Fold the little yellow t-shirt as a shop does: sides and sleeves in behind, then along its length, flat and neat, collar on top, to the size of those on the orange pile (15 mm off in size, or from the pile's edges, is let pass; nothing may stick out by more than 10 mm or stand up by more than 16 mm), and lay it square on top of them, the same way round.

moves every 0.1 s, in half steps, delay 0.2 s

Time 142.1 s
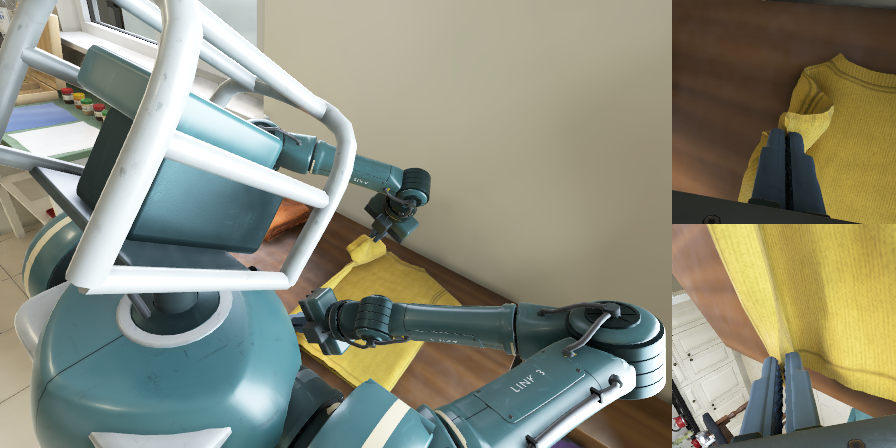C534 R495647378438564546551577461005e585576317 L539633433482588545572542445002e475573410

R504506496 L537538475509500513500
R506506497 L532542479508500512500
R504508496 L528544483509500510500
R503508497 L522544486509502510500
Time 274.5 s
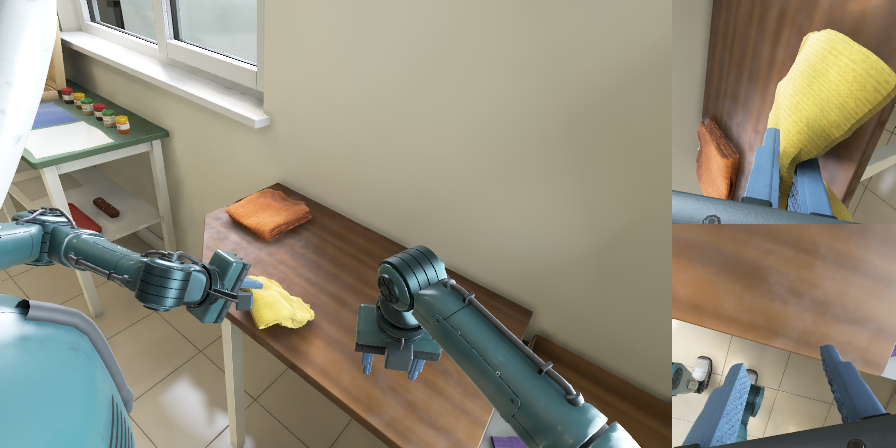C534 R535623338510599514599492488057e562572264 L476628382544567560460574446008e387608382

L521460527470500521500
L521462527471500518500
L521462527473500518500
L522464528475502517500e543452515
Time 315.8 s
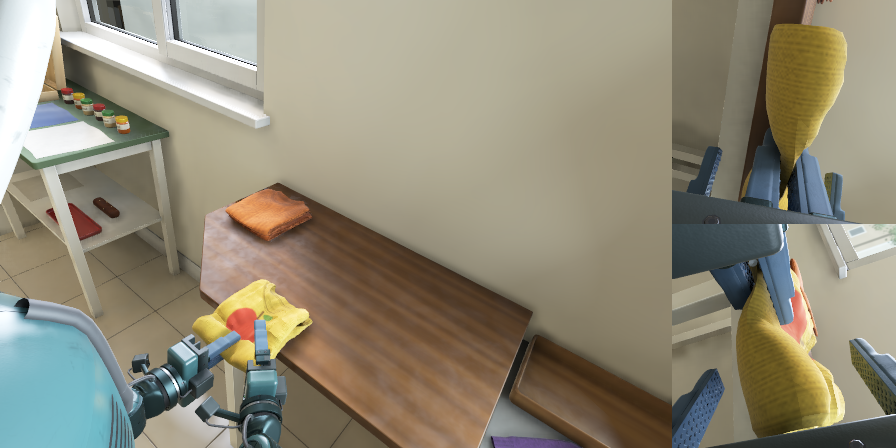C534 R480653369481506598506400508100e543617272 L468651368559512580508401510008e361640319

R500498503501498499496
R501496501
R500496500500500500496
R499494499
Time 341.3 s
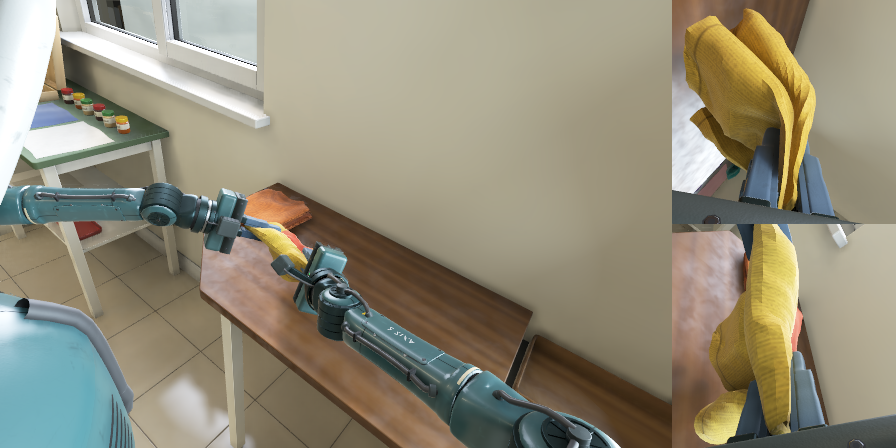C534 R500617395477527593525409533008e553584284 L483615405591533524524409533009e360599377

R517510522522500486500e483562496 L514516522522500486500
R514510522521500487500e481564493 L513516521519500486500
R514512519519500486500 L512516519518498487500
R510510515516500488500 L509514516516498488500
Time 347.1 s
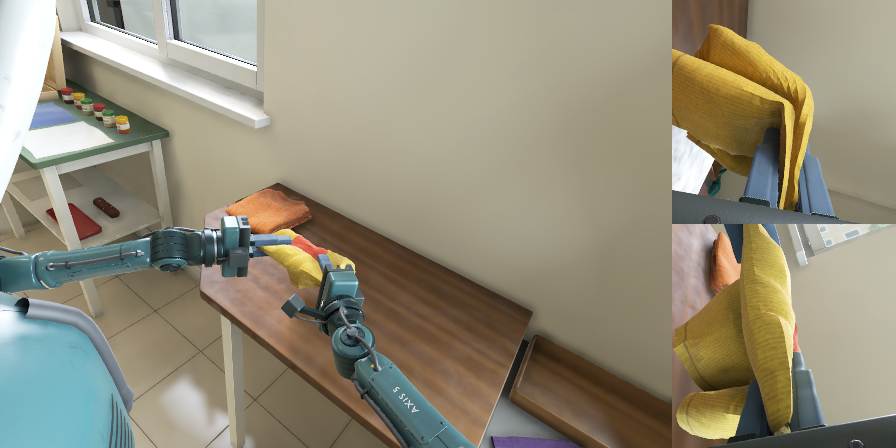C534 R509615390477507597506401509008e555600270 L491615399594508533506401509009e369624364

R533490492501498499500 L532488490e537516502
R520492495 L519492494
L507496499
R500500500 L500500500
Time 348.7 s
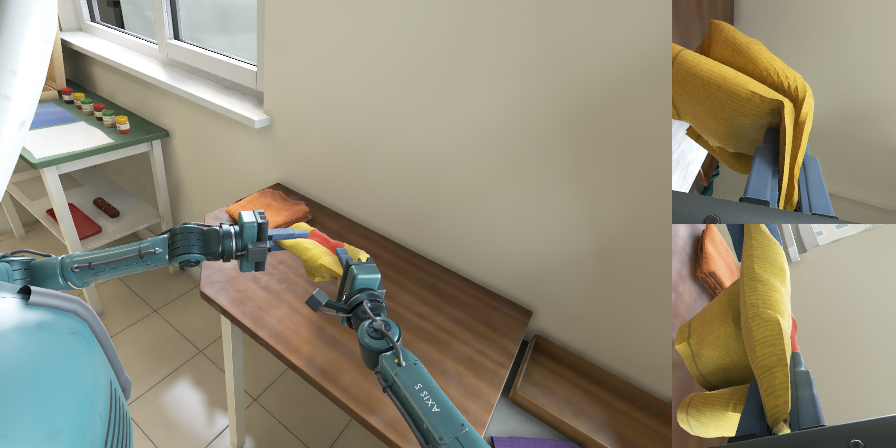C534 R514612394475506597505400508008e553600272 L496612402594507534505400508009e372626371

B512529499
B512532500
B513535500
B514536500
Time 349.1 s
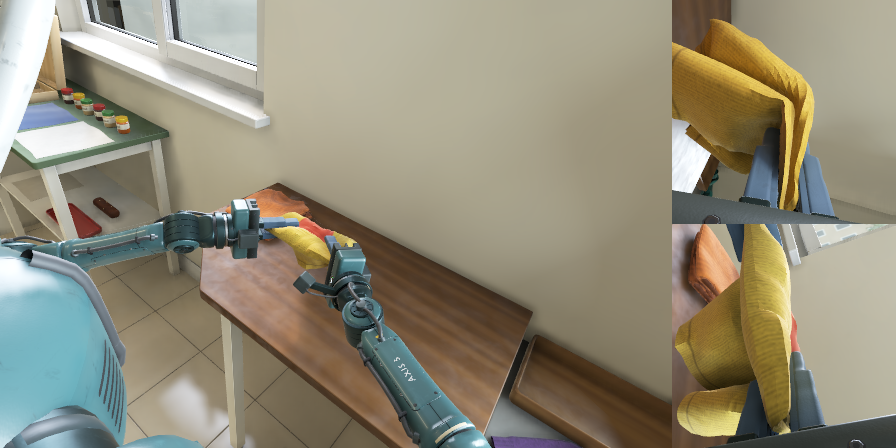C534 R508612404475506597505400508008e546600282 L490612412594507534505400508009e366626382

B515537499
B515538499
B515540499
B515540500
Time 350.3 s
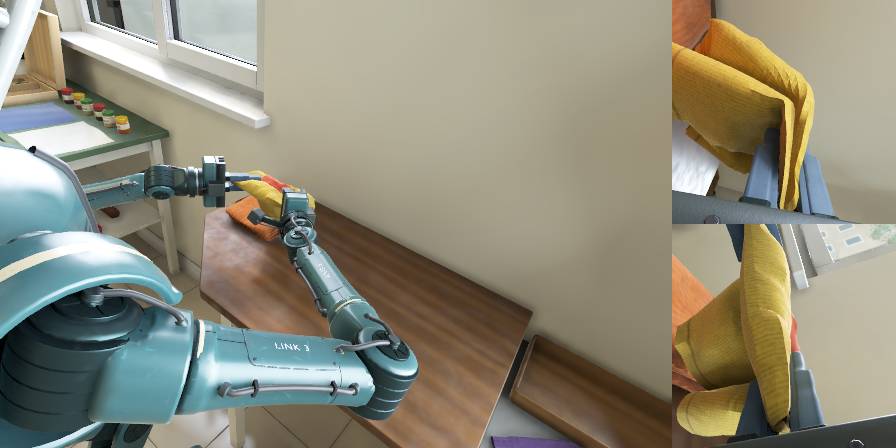C534 R481612447476506597505400508008e519600325 L463612456594507534505400508009e339626426

B510526500
B509522500
B507519500
B506515499
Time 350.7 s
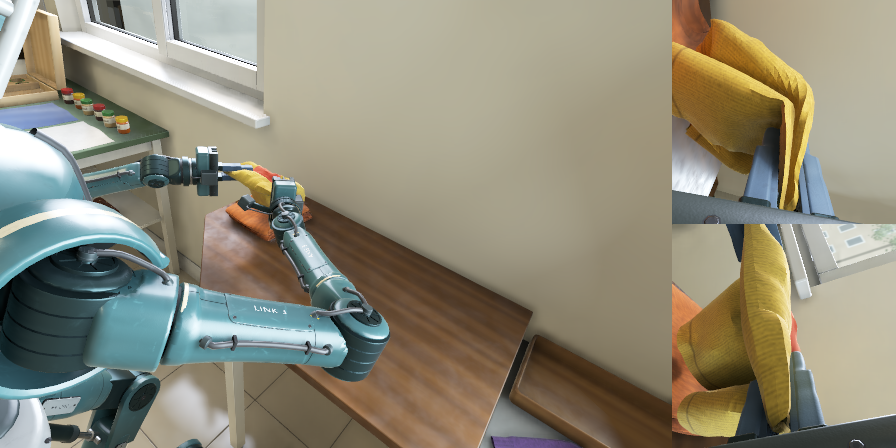C534 R475612458476506597505400508008e513600336 L457612467594507534505400508009e333626436

B504511500
B503507500
hold
hold
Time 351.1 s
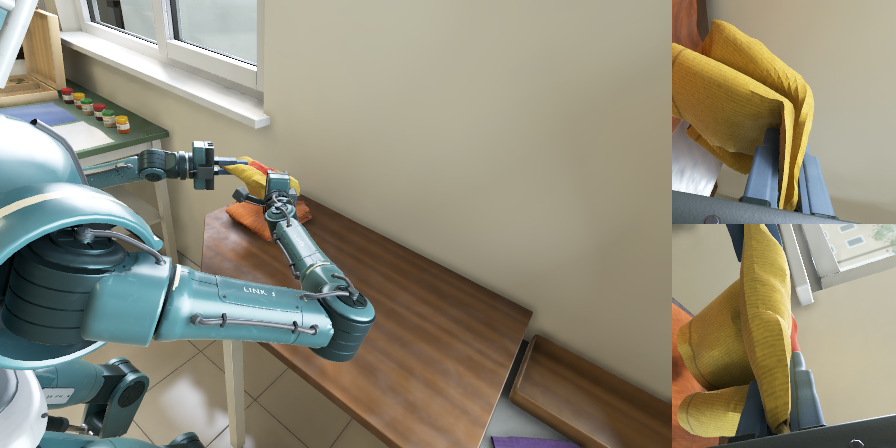C534 R472612463476506597505400508008e510600340 L454612472594507534505400508009e331626441

hold
hold
hold
hold
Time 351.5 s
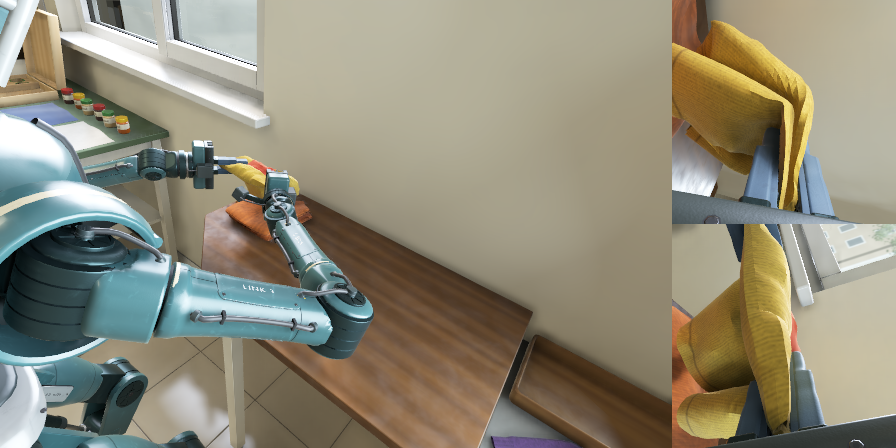C534 R472612463476506597505400508008e510600340 L454612472594507534505400508009e331626441

hold
hold
hold
hold
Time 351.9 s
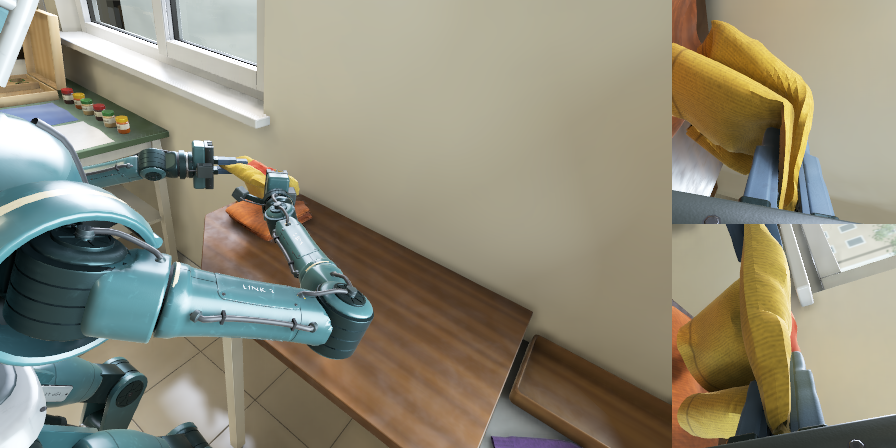C534 R472612463476506597505400508008e510600340 L454612472594507534505400508009e331626441

hold
R512500519 L513500518
R526500538 L525498537503498500500
R538502557 L536500556
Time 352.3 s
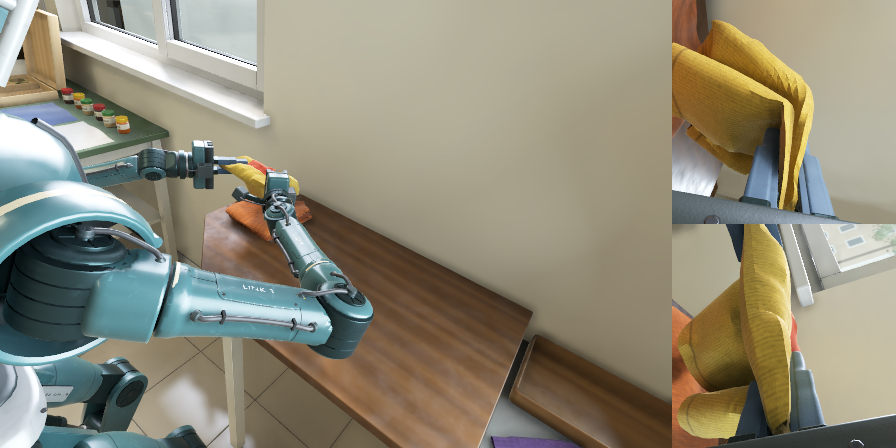C534 R472612463476506597505400508008e510600341 L454612472594507534505400508009e331626441

R542504565501498499500 L542504565
R544506570 L544506568
R546512569 L543510566
R538518557500502500500 L536520556
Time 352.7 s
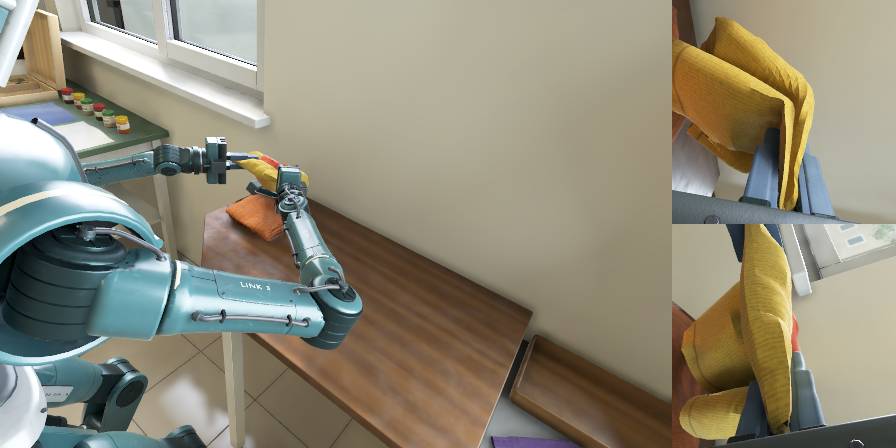C534 R480613475475506597505400507008e504605350 L462613484594507535505400507009e340622448

R530528543 L529528544
R517534522 L514534522
R501536501499502501500 L500536500499500501500
R482532476491500505500 L482534473490500506500
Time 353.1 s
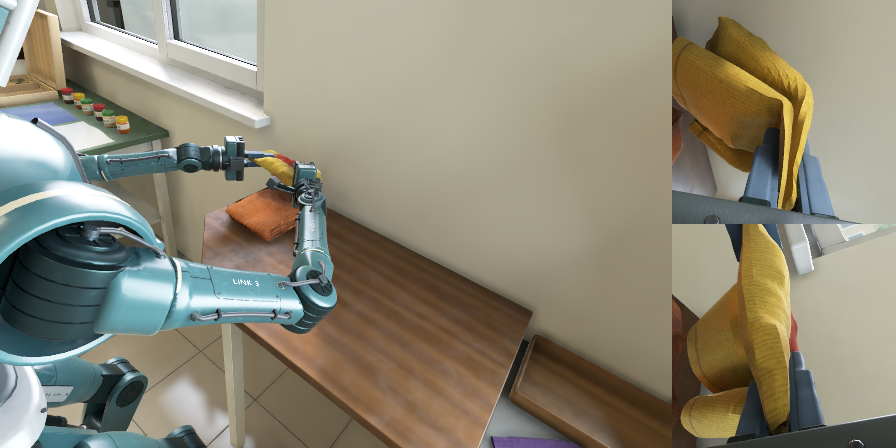C534 R487617486475506597505400507008e496610359 L469617495594507535505400507009e347618452

R466530456481500512500 L469528456481500512500e461506492
R461530447475500517500 L463528450475500517500
R461538447473498518500 L465532451473500518500
R464542454469498519500 L469536456471500518500
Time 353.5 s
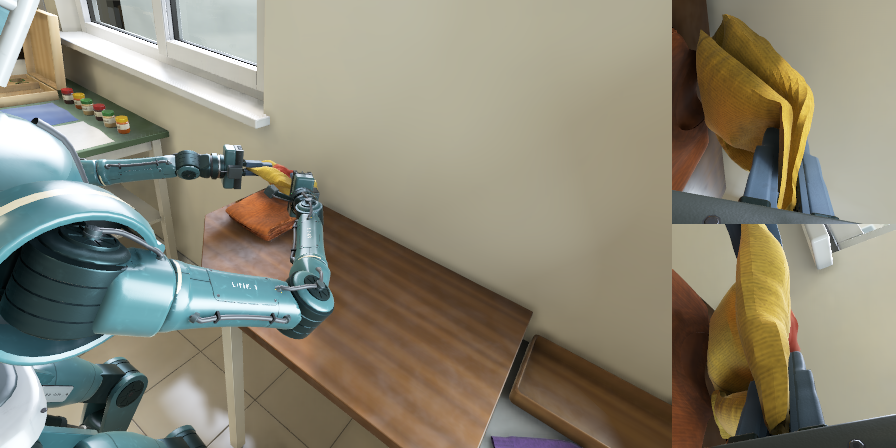C534 R483624481475513596511402516008e502606353 L465624489593516534511402516009e341620450

R468544459468498521500 L473538460469500519500
R477542465471500518500 L476538467471502518500
R483542472477500513500 L482536476478502514500
R492524485487500506500 L491522487488500508500
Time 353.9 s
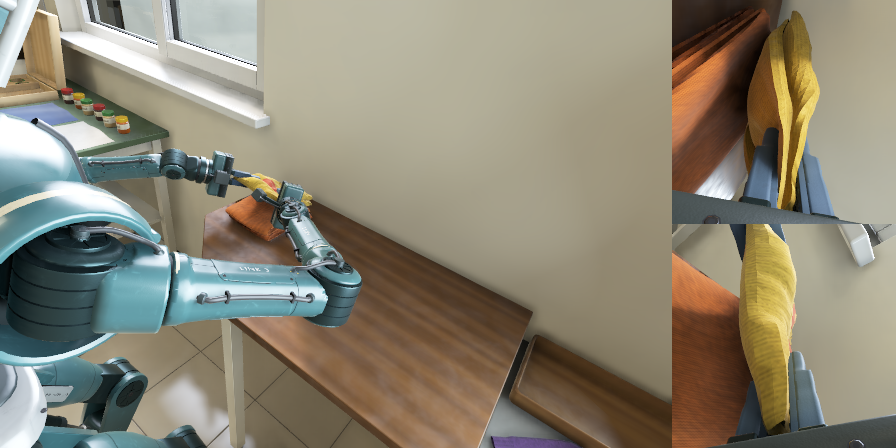C534 R476633471472528592525410536008e508594351 L458631480589535529524410536009e335618450

R496508496 L497508494496500504500
R497502500499498501500
hold
R500500500
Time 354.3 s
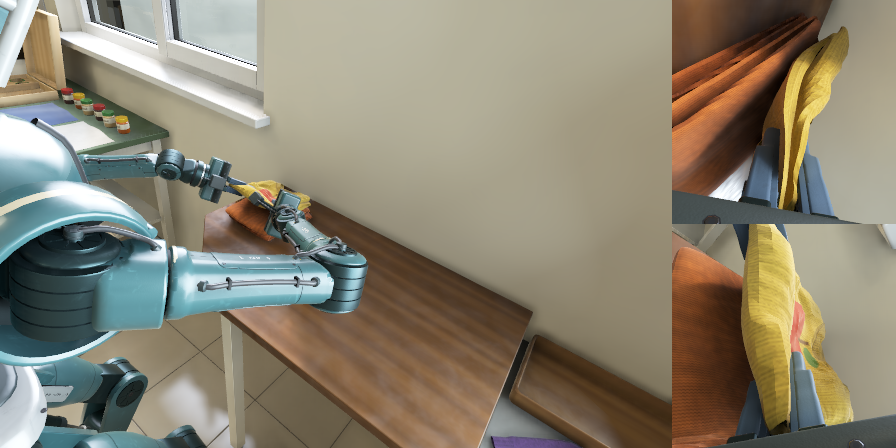C534 R474637469471534589529414542008e509591352 L456635478587542525529414543009e335617451

hold
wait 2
R499500501
hold
hold
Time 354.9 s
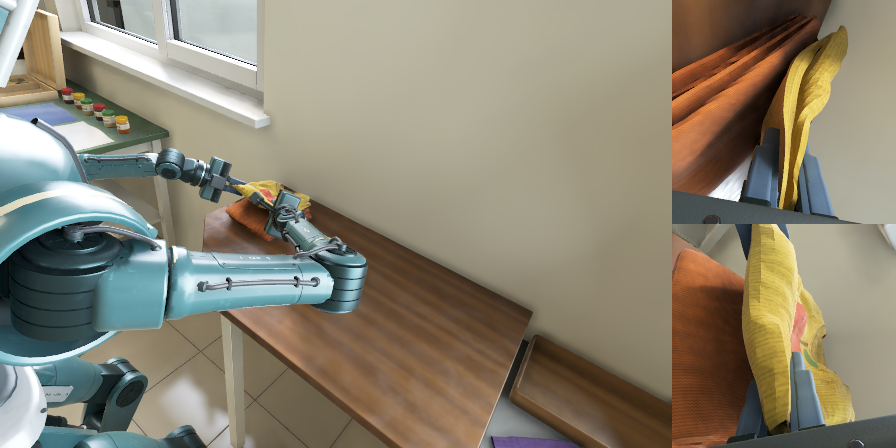C534 R474637469470534589529414543008e509591352 L456635478587542525529414542009e335617451

hold
R497504494497500503500 L496506496496500501500
R494508490494500503500 L492510491493500504500
R494512487493500504500 L491512490493500504500
R494510490493500504500 L494512490493500504500
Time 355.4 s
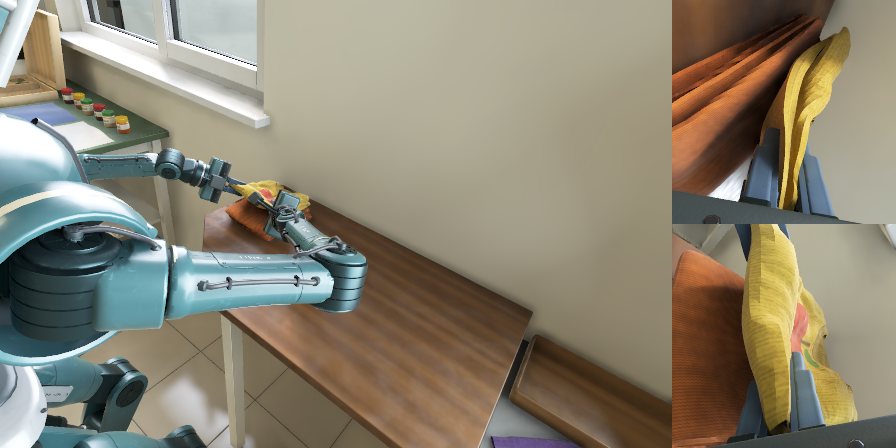C534 R473638468470536588530415544008e509591352 L455636477587543524530415544009e334617451

R495510491494500503500 L496510493494500503500
R496508496497500503500 L497508494496500504500
R497506497497500503500
hold
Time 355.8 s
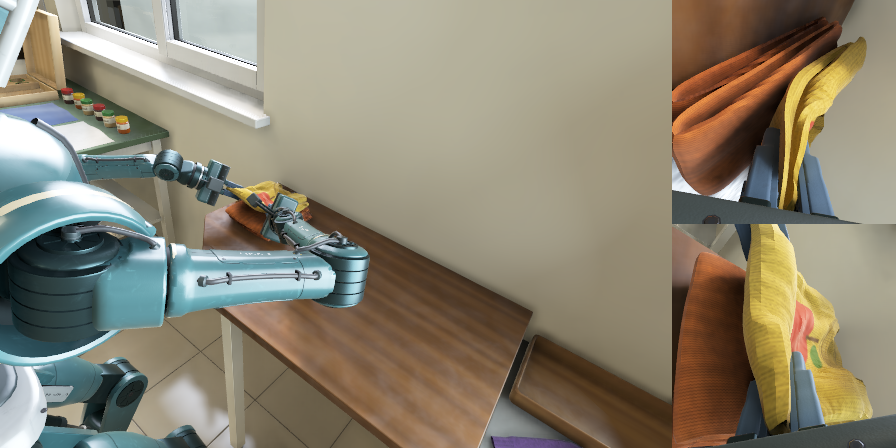C534 R472640466469538587531418547008e509589352 L454638475586546523532418548009e333617450

hold
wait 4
R503496503500500500513 L503494503500500500512
R505490506500500500524 L504488504501500499523
R507486507 L504486507
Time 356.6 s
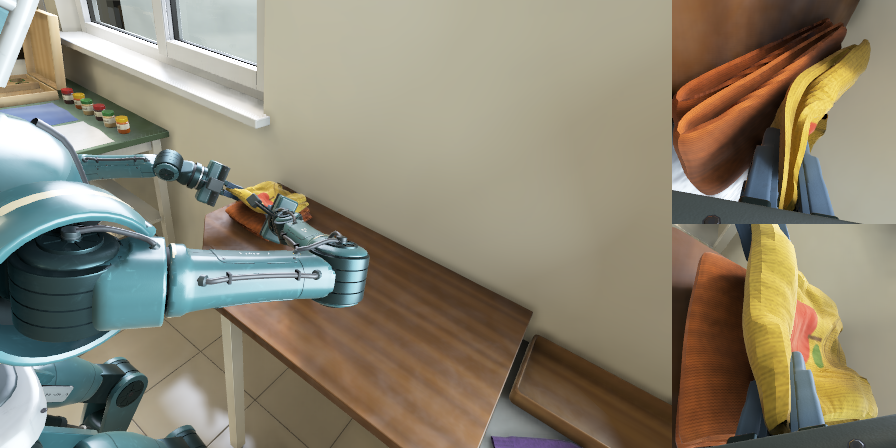C534 R472640466469538587532418548008e509589352 L454638475586547522532418548009e334617451

R505488506 L503488506
R506494500 L498492507
R510498494 L491498508
R515500490 L484500509
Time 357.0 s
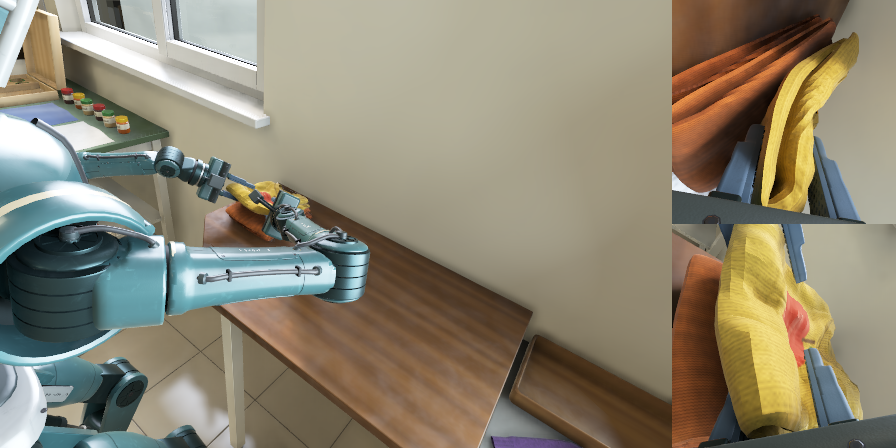C534 R473637467469538587532418548032e509587353 L455636476586546523532418547032e334616451

R516500485 L480500510
R519500483 L475500511
R524500482 L472500514e474476507
R525500480 L471500515e473476506
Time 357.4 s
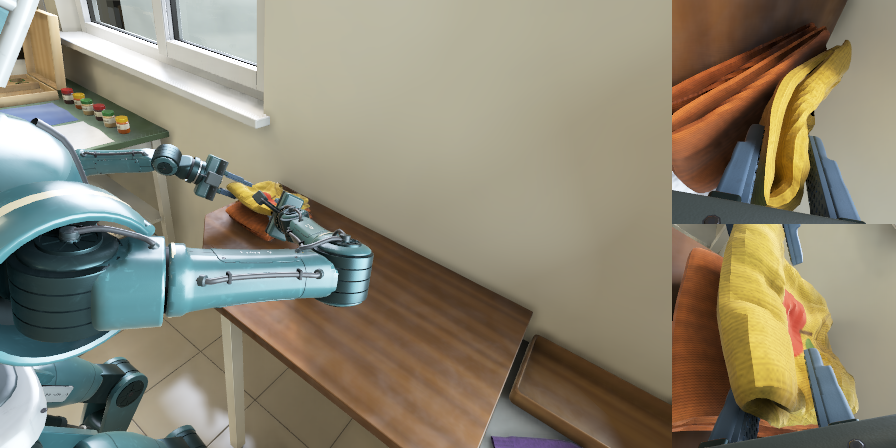C534 R476637465469538587532418548032e511587349 L452636479586546523532418547032e330614452

R524500479 L469500517
R524500479501500499500 L469500514
R525498477 L468500515
R524496476 L468496512
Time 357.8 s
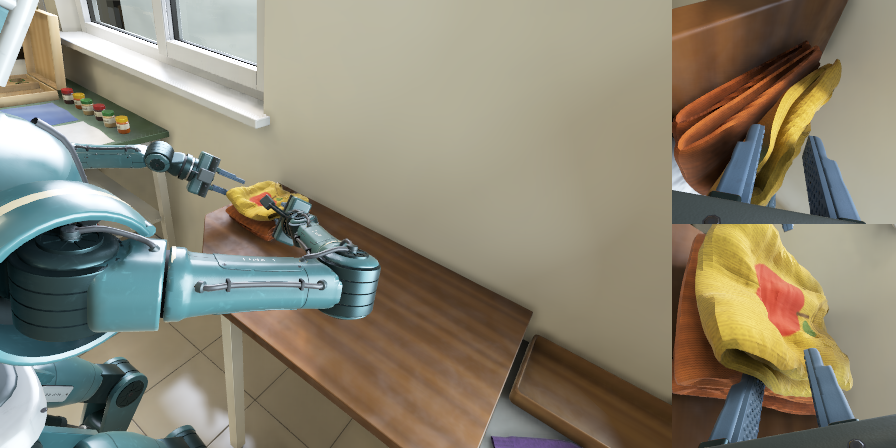C534 R481637460469538587532418548032e513588344 L445636482586546523532418548032e325609452

R524492476 L468492510
R520484474 L468482507
R516476475 L470478505
R509482484 L480482505
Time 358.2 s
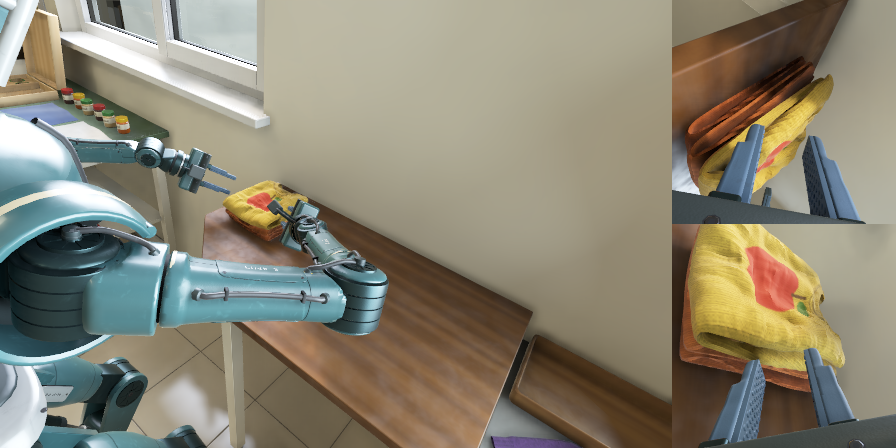C534 R486636455469538587532418547032e515587338 L439634484586546523532418548032e319605452

hold
hold
hold
hold
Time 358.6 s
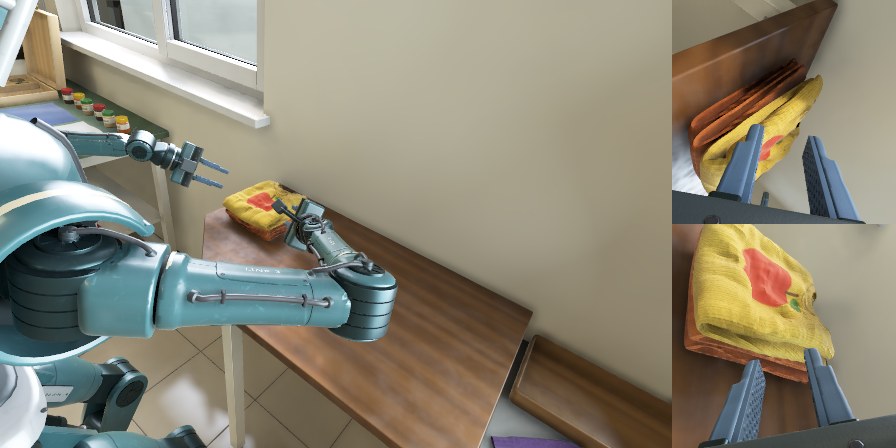C534 R488633452469538587532418547032e516585336 L435632485586546522532418548032e316602452

hold
L503496500504506504500
L507490499508512509503
L508484500511512512500
L511484501512508513503
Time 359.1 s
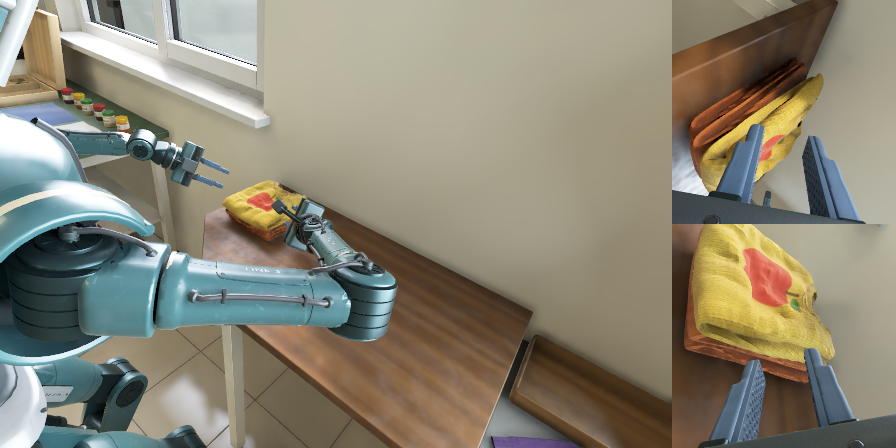C534 R488633452469538587532418547032e516585336 L436631485585548520536418544034e317601453

L516484499515506516500
L517484498516506518503
L520484498516506518500
L521486500516508521503
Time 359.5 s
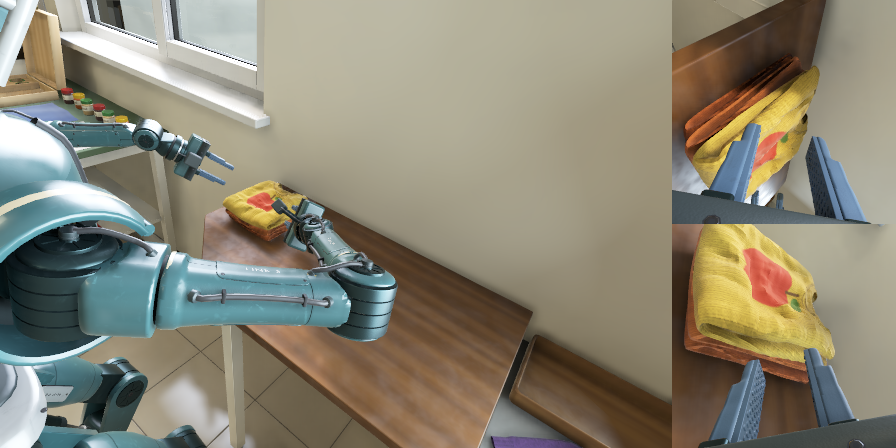C534 R488633452469538587532418547032e516585336 L439627485581555521547418533040e322600456

L525486501517510522500
L528486502518510524503
L533488500517512525500
L534490499518514527503
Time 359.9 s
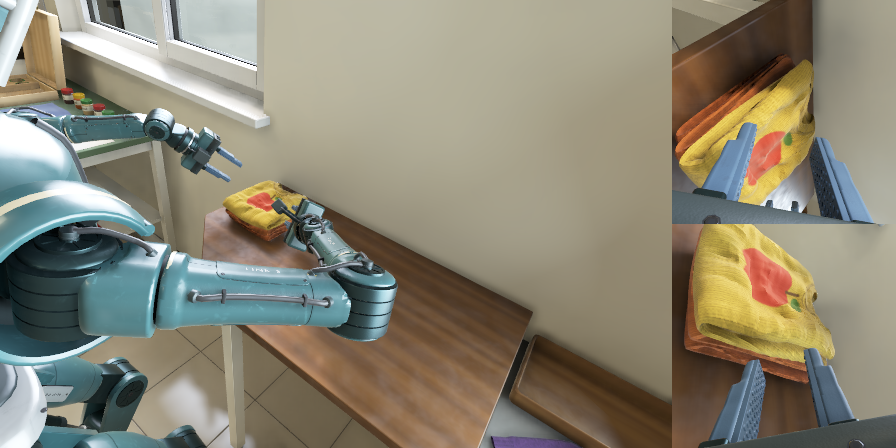C534 R488633452469538587532418547032e516585336 L444625485573564524561423520046e331598460

L537492499517516528500
L538494501517516528503e566474516
L540496502516518526500
L538498501515520529504
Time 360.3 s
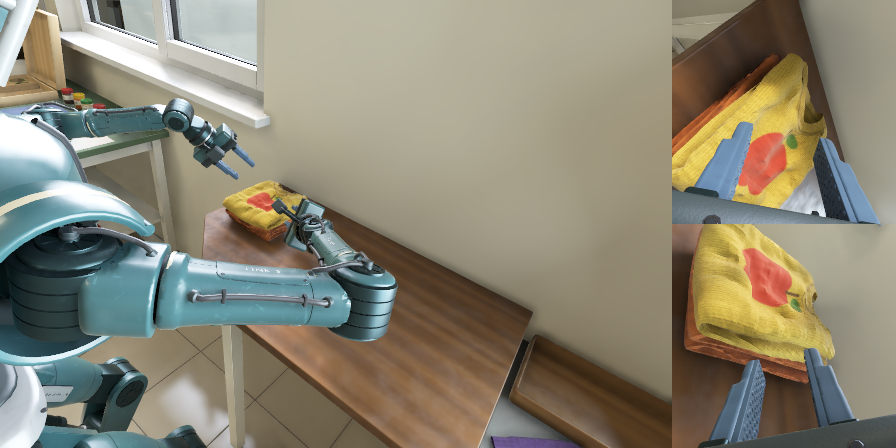C534 R488633452469538587532418547032e516585336 L451623485562575525576436503052e344595463

L538500501515522529500
L540500499514522528503
L538506501511522528500
L535506501510522529500
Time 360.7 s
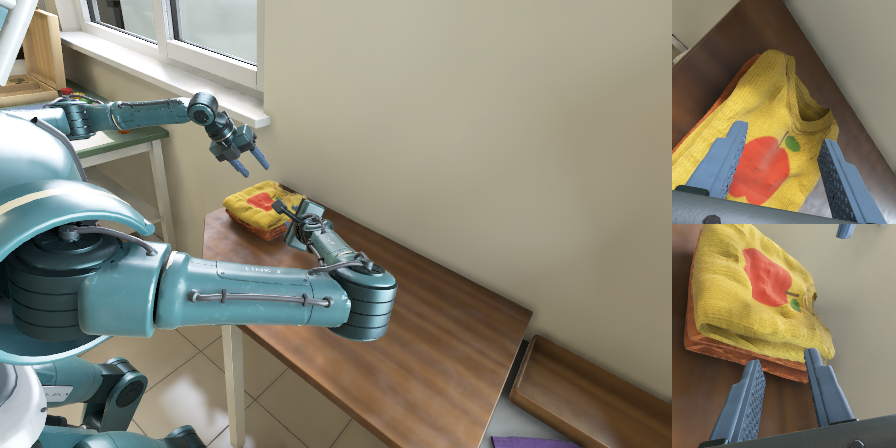C534 R488633452469538587532418547032e515585336 L459623485549583525587453484059e359589465

L533508500510524529500
L531508499510524526505
L528512502507522523500
L525512501504522523500
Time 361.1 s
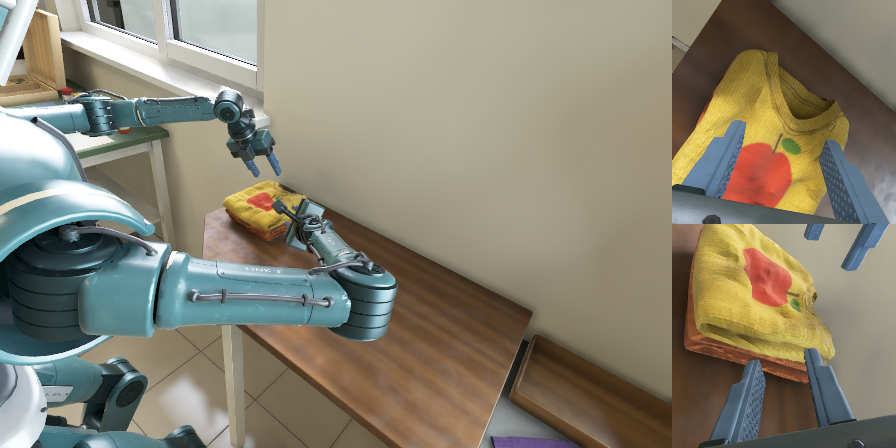C534 R488633452469538587532418547032e515585336 L466624486536590524590473466064e373585462

L521512500504522523500
L518512500505520520504
L517514501503518519500
L514512501502518517500
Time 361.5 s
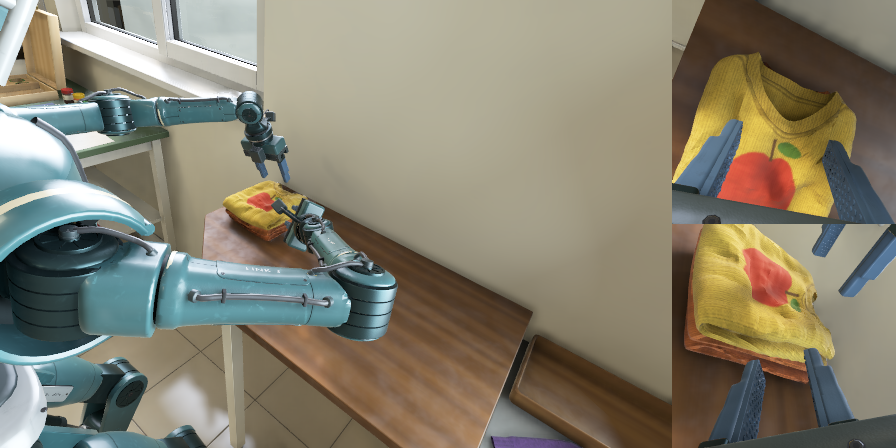C534 R488633452469538587532418547032e515585336 L471627486525594522587489452068e385582458

L511512501502516514500
L508510500502514511500
L506506500501508507500
hold
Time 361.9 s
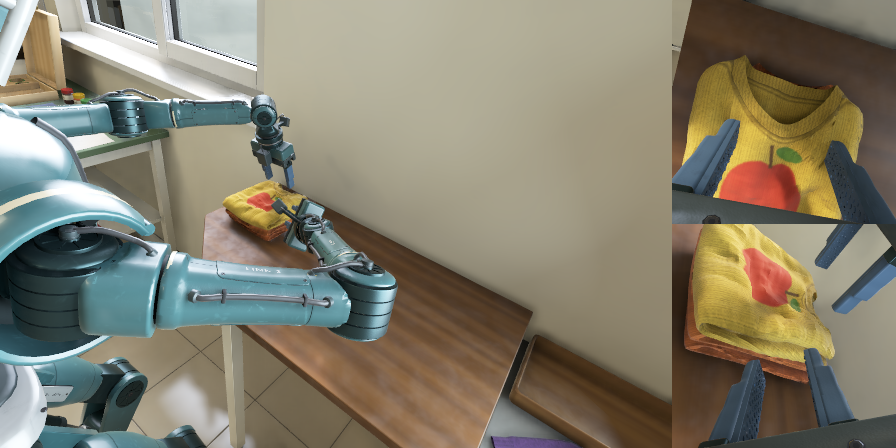C534 R488633452469538587532418547032e515585336 L474629486517596521581498441068e393580454

L500500500
L500500500500500500500
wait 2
L500500500500500500508
L499504501
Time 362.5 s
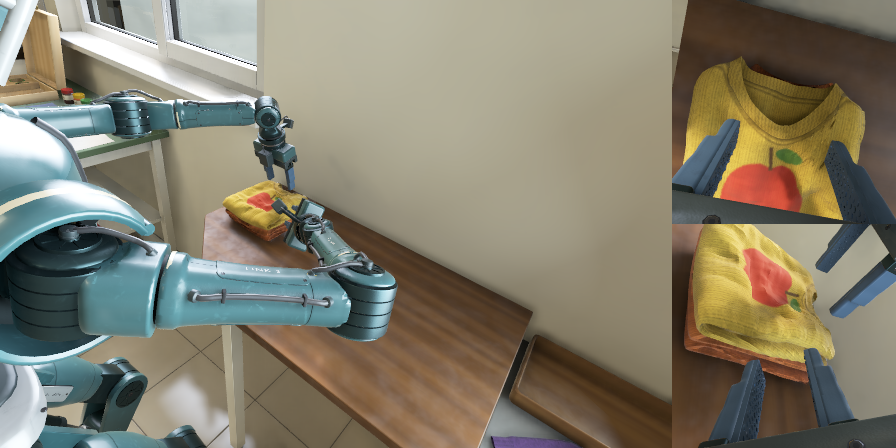C534 R488633452469538587532418547032e515585336 L474630486516597520580500440068e394580453

L497510503
L496512504
L497512505
L498510504
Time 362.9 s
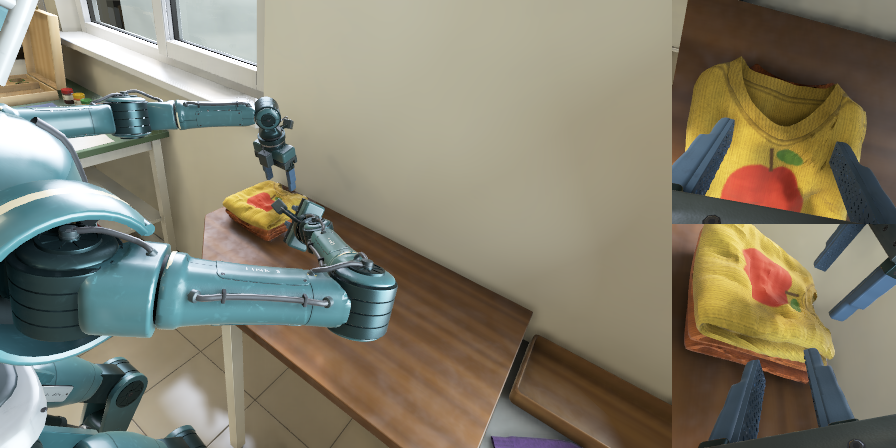C534 R488633452469538587532418547032e516585336 L474631486516597520580500440076e394581453

L499512501501500501500
L500512500
L500514500
L500512500
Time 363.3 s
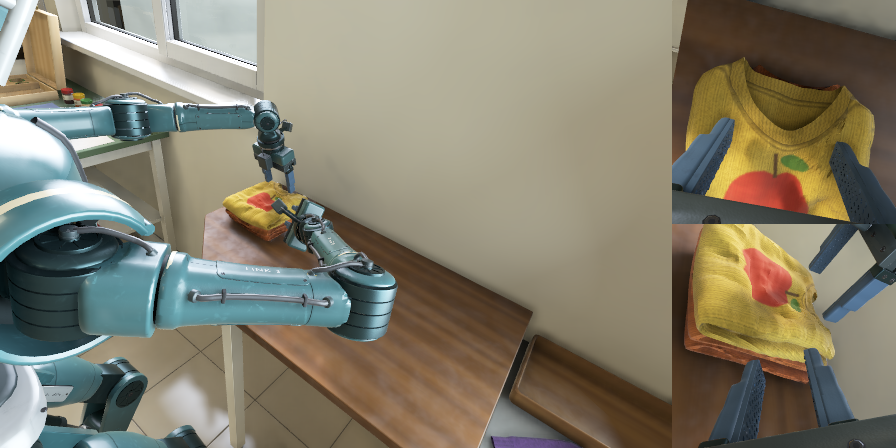C534 R488633452469538587532418547032e516585336 L473633487515597521580500440076e394582453

L500512500
L500512500
L500512500
L500512500
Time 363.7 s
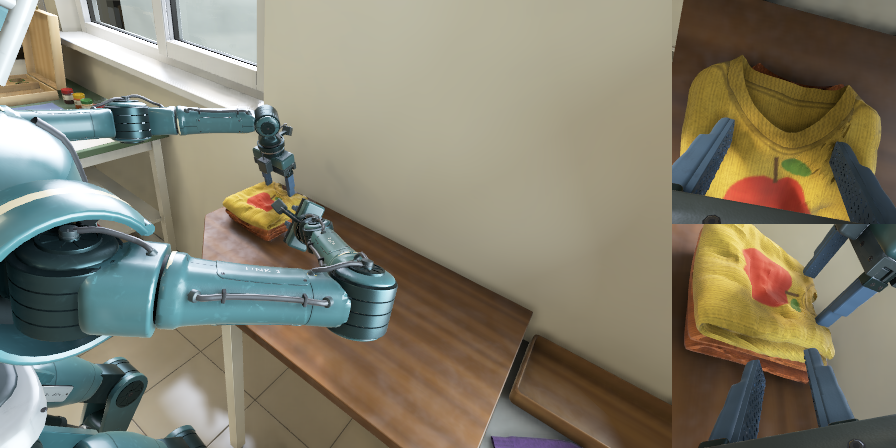C534 R488633452469538587532418547032e516585336 L473636487515597521580501440076e394583453

L500512500
L500512500
L500512500
L500512500
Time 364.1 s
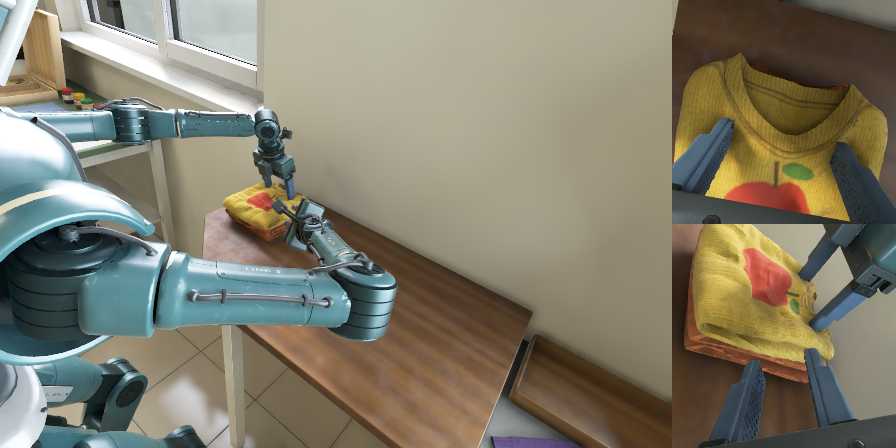C534 R488633452469538587532418547032e516585336 L473638487515597521580500440076e394584452

L500512500
L500512500
L500512500
L500512500
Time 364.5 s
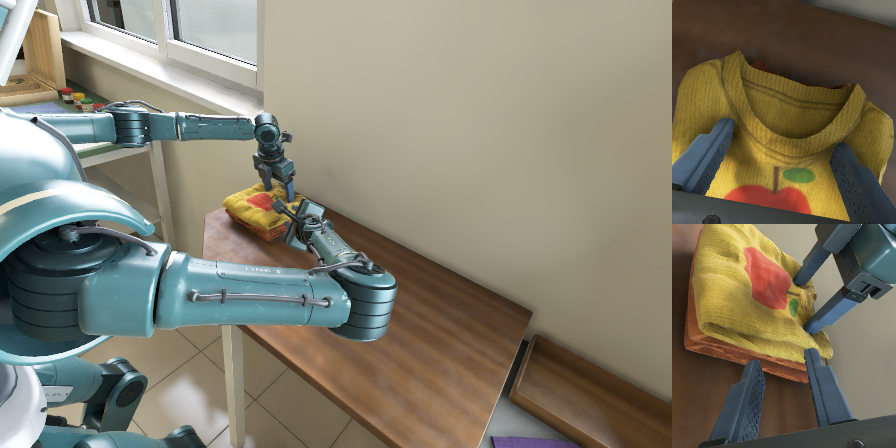C534 R488633452469538587532418547032e515585336 L473641487515597521580500440076e394585452

L500514500
L500514500
L500512500
L500508500
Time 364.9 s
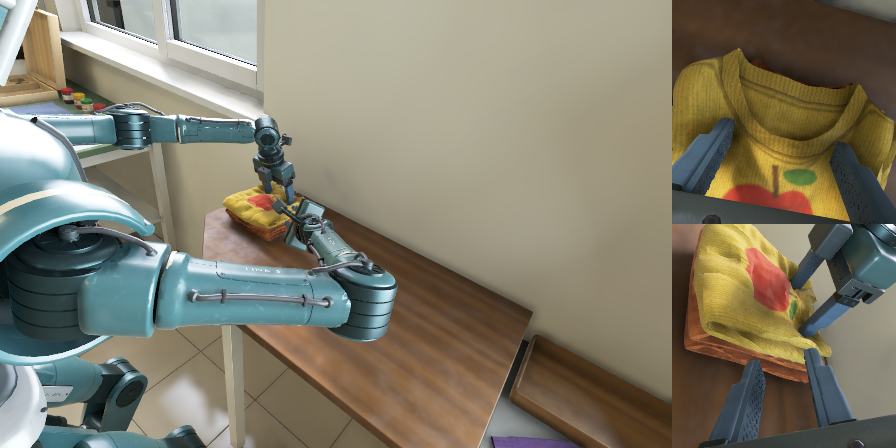C534 R488633452469538587532418547032e515585336 L473643487515597521580500440076e394587452

hold
hold
hold
L501502501499500499507
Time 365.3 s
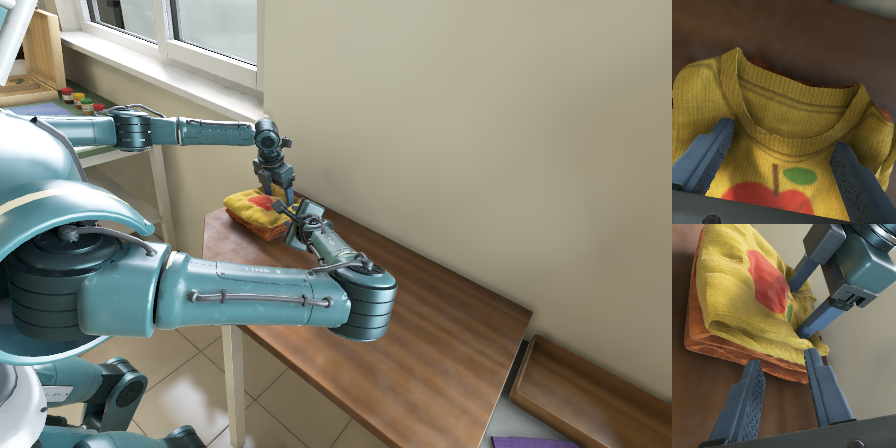C534 R488633452469538587532418547032e515585336 L473644487515597521580500440076e394587451

L501502501499502499514
hold
hold
hold
L500502500500500500507
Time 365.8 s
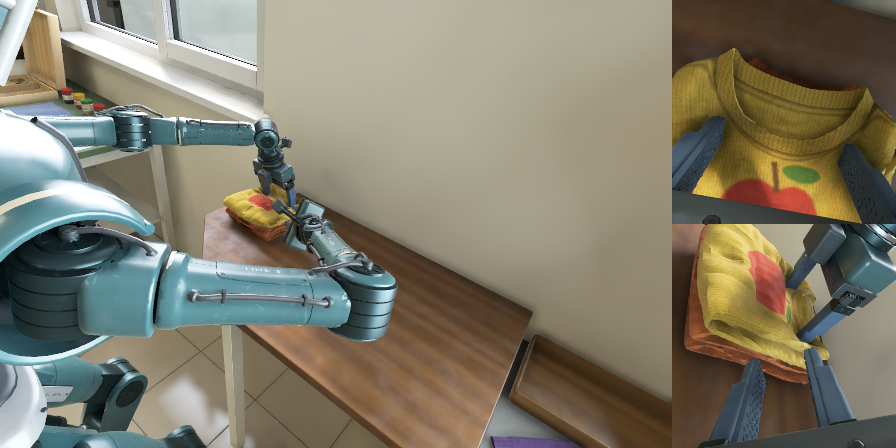C534 R488633452469538587532418547032e515585336 L474644487516597520580500440090e394587451

hold
hold
hold
hold
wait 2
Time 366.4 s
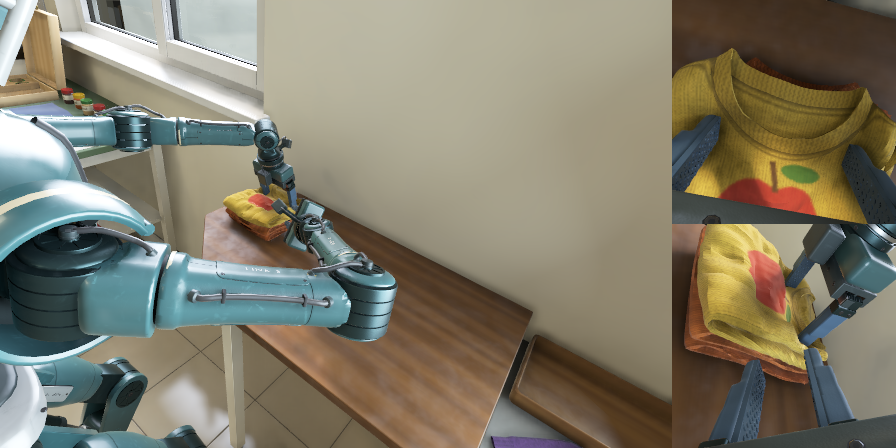C534 R488633452469538587532418547032e516585336 L473644487516597520580500440097e394587452

L500488500500498500500
L500474500503498500500e497480508
L500464500
L497462497
L495460494
L495462491
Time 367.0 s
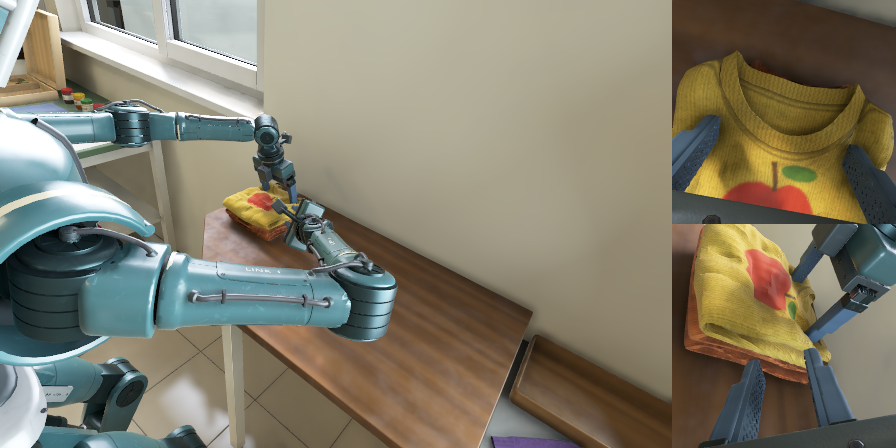C534 R488633452469538587532418547032e516585336 L473639487516596522580501440097e393583453

L488466484
L483474475
L478482469
L476490467
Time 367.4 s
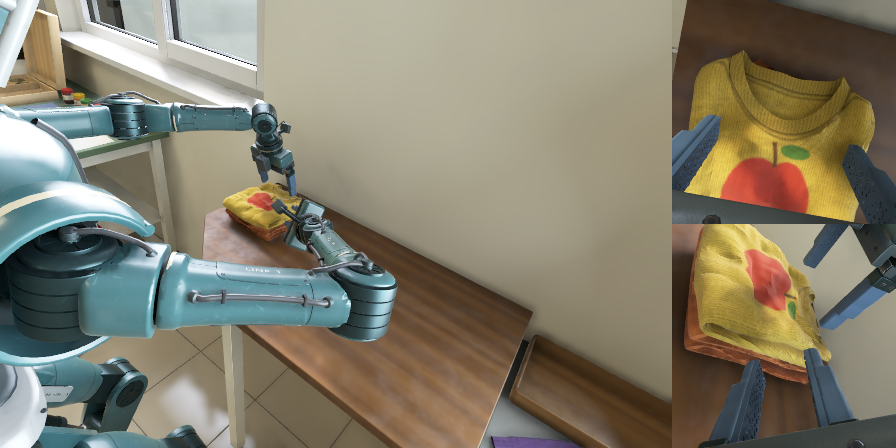C534 R488633452469538587532418547032e516585336 L471632484516596522580501440097e389581456

L483498478
hold
hold
L501500499
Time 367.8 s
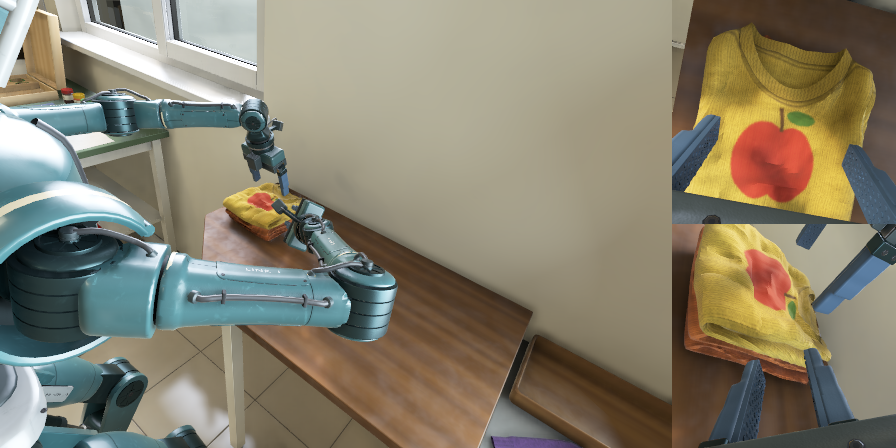C534 R488633452469538587532418547032e516585336 L467630479516596522580500440097e385582458

L500500497497500500496
L497504494493500504500
L496510493488500508496
L496516493
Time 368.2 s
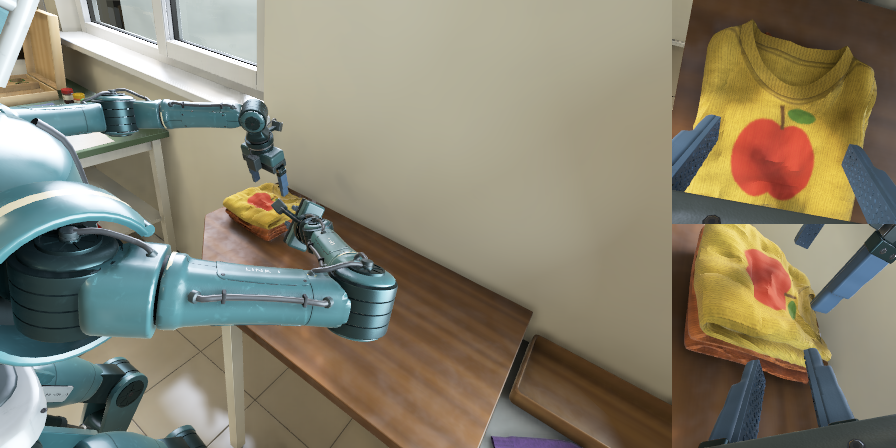C534 R488633452469538587532418547032e516585336 L467630479515597521580500440093e385582458

L495522494497500503496
L497528497
L500528500500500500496
L500520500
